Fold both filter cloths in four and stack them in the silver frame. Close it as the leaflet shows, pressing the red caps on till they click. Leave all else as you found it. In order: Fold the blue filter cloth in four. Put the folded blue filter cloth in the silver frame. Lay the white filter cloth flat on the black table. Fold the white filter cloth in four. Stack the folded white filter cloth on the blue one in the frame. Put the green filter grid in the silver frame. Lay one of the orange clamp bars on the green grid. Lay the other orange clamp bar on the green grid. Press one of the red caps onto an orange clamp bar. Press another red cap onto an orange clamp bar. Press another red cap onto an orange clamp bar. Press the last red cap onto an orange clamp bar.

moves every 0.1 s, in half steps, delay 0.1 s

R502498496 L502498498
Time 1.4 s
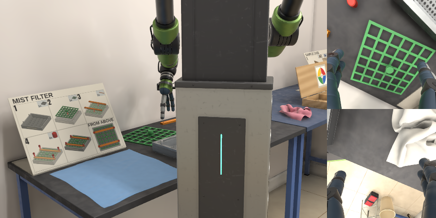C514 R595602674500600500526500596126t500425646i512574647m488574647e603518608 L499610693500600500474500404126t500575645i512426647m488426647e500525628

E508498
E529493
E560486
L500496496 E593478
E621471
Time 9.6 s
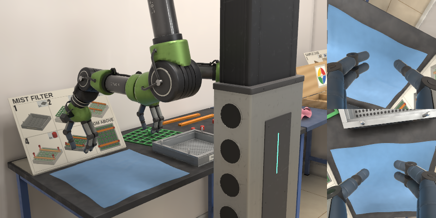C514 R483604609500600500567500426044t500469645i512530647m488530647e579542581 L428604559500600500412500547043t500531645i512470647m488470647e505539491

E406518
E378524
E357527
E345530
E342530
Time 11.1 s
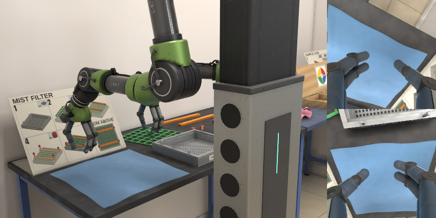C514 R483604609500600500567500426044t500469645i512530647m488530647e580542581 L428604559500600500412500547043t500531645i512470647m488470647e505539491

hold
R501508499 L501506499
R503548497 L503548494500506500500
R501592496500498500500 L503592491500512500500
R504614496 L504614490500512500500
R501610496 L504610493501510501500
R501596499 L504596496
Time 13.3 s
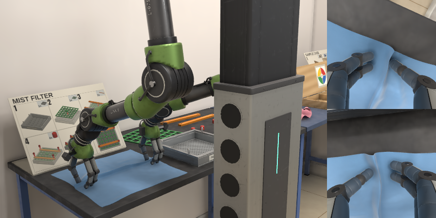C514 R483634608500600500568500426029t500477645i512523646m488523646e572542583 L428634558500600500415500553028t500523645i512478646m488478646e500540496

Rt500504501i500496501m500496501 L501506499t500496500i500505500m500505500
R503508500t500504501m500496501 Lt500496500i500505500m500504500
Rt500504501i500496501m500496501 L501508499t500496500i500504500m500504500
R503508500t500505500i500495500m500495500 Lt500496500i500504500m500504500
Rt500505500i500495500m500495500 L503506497i500504500m500504500
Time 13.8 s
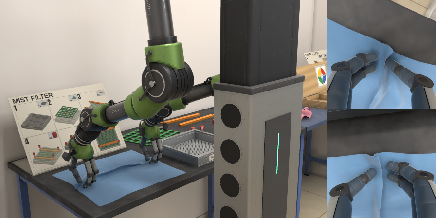C514 R482634608499600500568501426017t500483646i512518647m488517647e572542583 L428634558500600500415500553014t500516645i512485646m488485646e500540496

Rt500505500i500495500m500495500 Lt500497501i500504501m500504501
Rt500505500i500496500m500495500 Lt500497501i500504501m500504501
Rt500502500i500495500m500495500 Lt500497500i500504500m500504500
R506508500t500499500i500495500m500494500 L501508499t500496500i500505500m500505500
Ri500495500m500494500 Lt500495500i500506500m500505500
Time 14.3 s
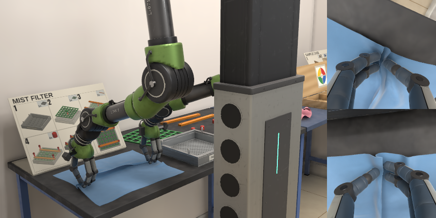C514 R482634608499600500568501426006t500488646i512512647m488511647e572542583 L428634558500600500415500553005t500512645i512490647m488490647e500540496

Ri500494500m500494500 Lm500505500
Ri500494500m500494500 Lt500501500i500506500m500506500
Ri500494500m500493500 L500508497i500501499m500506499
R503506503i500494500m500493500 Lm500507499
Rt500502499i500499499m500498499 L500506497t500490496i500508496m500507496
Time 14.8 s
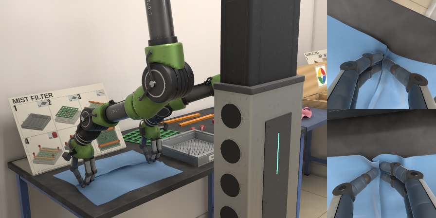C514 R483634608499600500568501426002t500486646i512506647m488505647e572542583 L429634558500600500415500553000t500511646i512494648m488494647e500540496

R504508501t500511496i500492496m500493496 Lt500481491i500515493m500512493
Rt500520491i500486492m500487492 L500506497t500475486i500520490m500517490
Rt500524487i500482490m500483490 Lt500476487
R504506498t500521489i500483491 L501506499
hold
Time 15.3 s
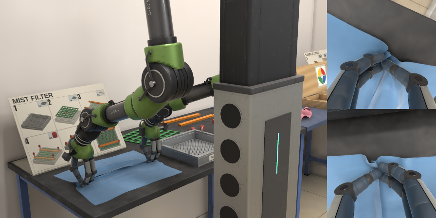C514 R483635608499600500568501426000t500491644i512502645m488500646e572542583 L428634558500600500415500553000t500509644i512496646m488496646e500540496

R503508500
hold
L501508499
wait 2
R504484498 L503484497
R504460498 L503458497
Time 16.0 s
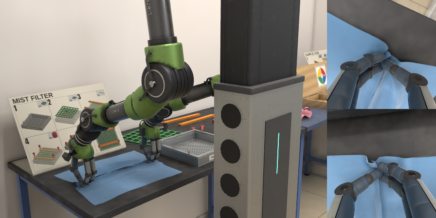C514 R483635608499600500568501426000t500492643i512501645m488500645e572542583 L428634558500600500415500553000t500508644i512497646m488496646e500541496

R503438497 L501436499
R500432497t500516491 L504432498t500478488
R501452496 L504452498
hold
R501494499
